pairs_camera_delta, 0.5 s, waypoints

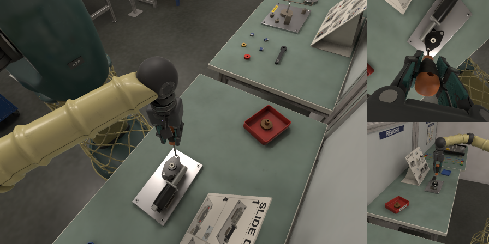R -36 38 617, 8 56 82, -98 -12 17, 30. Camera 746, -8 -56 -83

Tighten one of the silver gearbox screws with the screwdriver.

position x=+0 y=-2 z=+0 rotation rx=-4.3 ry=-31.9 rz=-47.0 grip=-9
